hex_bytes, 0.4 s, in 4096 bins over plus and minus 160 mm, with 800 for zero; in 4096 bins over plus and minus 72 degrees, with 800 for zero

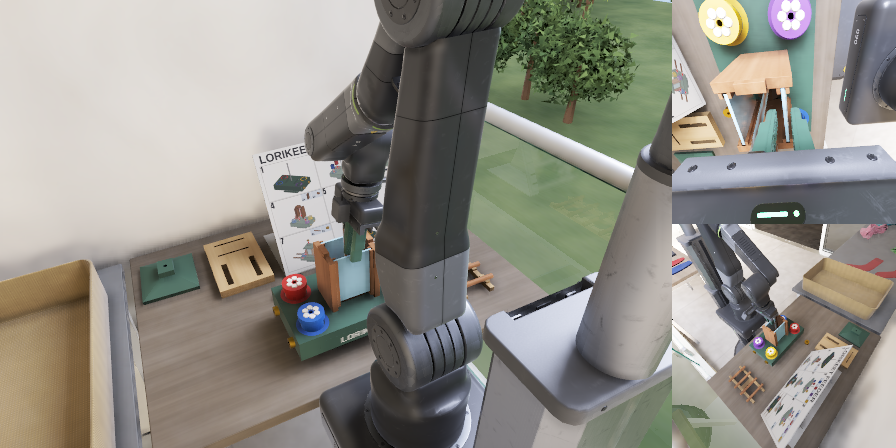R 1 534 676, -14 99 -6, 41 0 -91, 16. Base. Camera 738, -3 57 82, 100 6 0

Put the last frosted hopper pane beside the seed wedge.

56D5997088058218078977F47F87FF
